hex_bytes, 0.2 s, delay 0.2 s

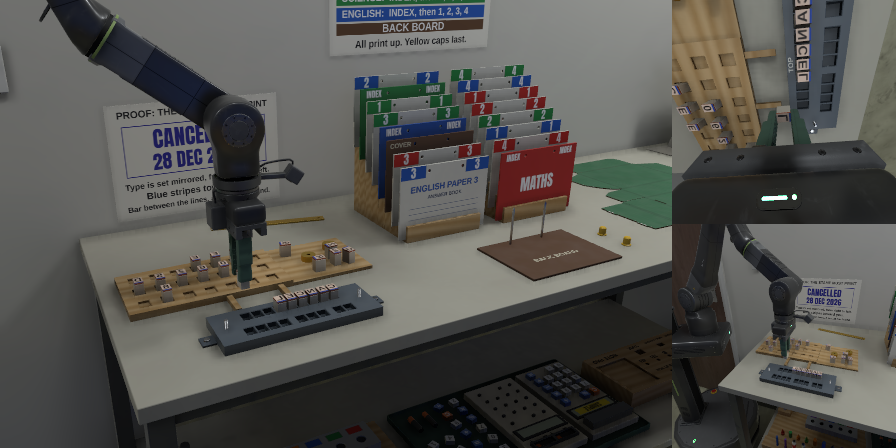R -145 416 886, -1 100 0, 45 0 -89, 19. Base. Camera 1343, 0 36 93, 100 0 0

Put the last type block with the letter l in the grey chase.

851864840800800800FFF800800800
